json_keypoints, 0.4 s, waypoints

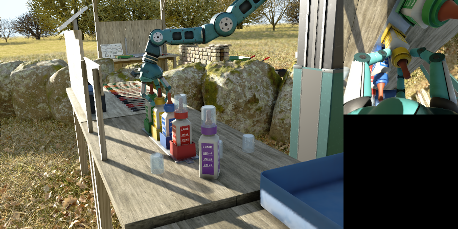R 592 -131 969, -27 -3 -96, -96 -9 27, 48, tips 0 -33 152, 28 16 152, -27 16 152. Base. Camera 1002 1095 1250, -34 -90 -26, -93 36 -5
{"arm": {"points": [624.6, -127.0, 1084.6, 624.6, -127.6, 959.9, 559.2, -134.1, 978.7], "thumb": [0.0, -32.8, 151.6], "index": [28.4, 16.4, 152.0], "middle": [-27.5, 15.9, 151.8]}, "base": [0.0, 0.0, 0.000]}

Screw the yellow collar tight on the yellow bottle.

{"arm": {"points": [608.7, -102.6, 1084.6, 610.0, -100.3, 958.9, 570.9, -161.0, 979.8], "thumb": [0.0, -35.1, 151.6], "index": [30.9, 17.7, 152.0], "middle": [-30.9, 18.1, 151.8]}, "base": [-0.2, 0.0, 0.000]}
